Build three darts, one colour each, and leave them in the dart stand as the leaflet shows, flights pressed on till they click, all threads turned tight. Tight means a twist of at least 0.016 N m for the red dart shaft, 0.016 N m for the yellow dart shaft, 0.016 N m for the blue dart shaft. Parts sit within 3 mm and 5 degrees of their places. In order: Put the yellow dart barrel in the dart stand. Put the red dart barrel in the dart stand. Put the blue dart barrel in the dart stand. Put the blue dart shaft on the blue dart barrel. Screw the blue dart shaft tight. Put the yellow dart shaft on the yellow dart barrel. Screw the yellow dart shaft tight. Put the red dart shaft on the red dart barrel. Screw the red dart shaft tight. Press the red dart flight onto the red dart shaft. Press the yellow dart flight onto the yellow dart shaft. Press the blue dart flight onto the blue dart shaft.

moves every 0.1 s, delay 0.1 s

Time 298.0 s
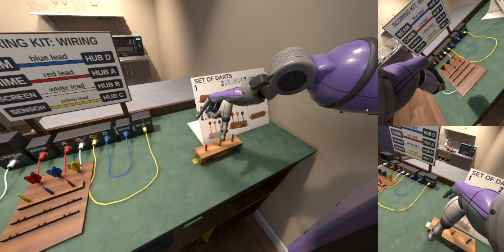C538 R514558327467593485445494583072t515488623i515606623m506543574r490540566e612514282 L386551251500600500512500401000t515458624i517446626m506456568r490459561e392538162 E476538

R456498478501483503500
R457496475502482502500
R458495472504481500500
R462495471505482499500
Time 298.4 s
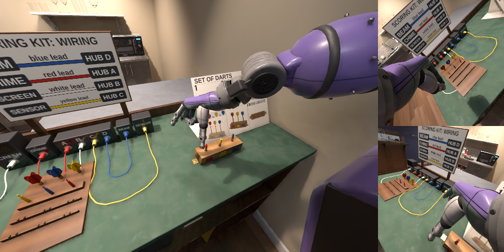C538 R496557318468592478427491568072t515488623i515606624m506543574r490540566e599498291 L386551251500600500512500401000t515458624i517446626m506456568r490459561e392538162 E476538

R465496471506482497500
R469497472507483496500
R474498473508485495500
R478499474509486494500
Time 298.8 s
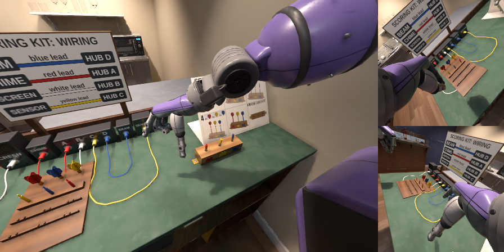C538 R482556306478595479412490546072t515488623i515606623m506543574r490540566e584488296 L386551251500600500512500401000t515458624i517446626m506456568r490459561e392538162 E476538

R483500478509487494500
R487502482508488494500
R490503485507490494500
R492503487507492495500
